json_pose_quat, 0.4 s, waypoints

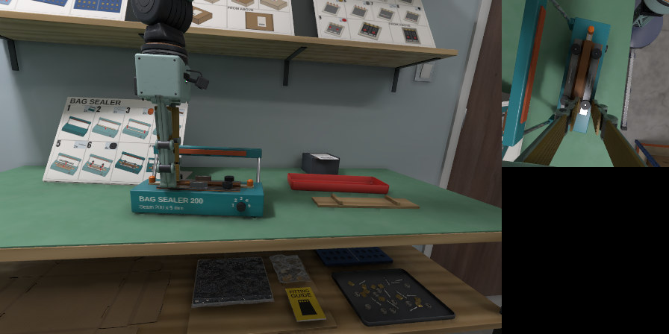R 649 -435 93, 0 0 -100, 5 100 0, 31. Base. Camera 540 101 237, -14 -96 -23, -99 13 4
{"arm": {"position": [0.649, -0.435, 0.093], "rotation": [0.001, -0.026, -1.000, 0.000], "gripper": 0.031}, "base": [0.000, 0.000, 0.000]}

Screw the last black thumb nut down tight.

{"arm": {"rotation": [0.001, 0.219, -0.976, 0.000]}}
